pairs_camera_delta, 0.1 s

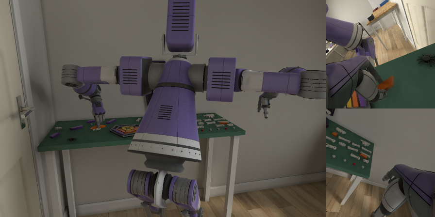R 534 25 1163, -1 97 25, 11 -25 96, 72, tips 15 -12 123, 15 106 124, 6 44 74, -10 40 66. L -382 99 1267, -1 97 24, -51 -22 84, 7, tips 15 -31 124, 15 -62 126, 7 -44 63, -10 -42 56. Base. Camera 469, 1 -97 -25

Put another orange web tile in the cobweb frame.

R: position x=+0 y=+0 z=+0 grip=-1 thumb thumb_x=+0 thumb_y=+0 thumb_z=+0 index index_x=+0 index_y=+0 index_z=+0 middle middle_x=+0 middle_y=+0 middle_z=+0 ring ring_x=+0 ring_y=+0 ring_z=+0 | L: position x=+17 y=-6 z=+11 rotation rx=+0.2 ry=-17.4 rz=-4.5 grip=-7 thumb thumb_x=+1 thumb_y=-15 thumb_z=-5 index index_x=+2 index_y=+14 index_z=-5 middle middle_x=+0 middle_y=-1 middle_z=-1 ring ring_x=-1 ring_y=-1 ring_z=-1 | base forward=+0 left=+0 turn_left=+0.0
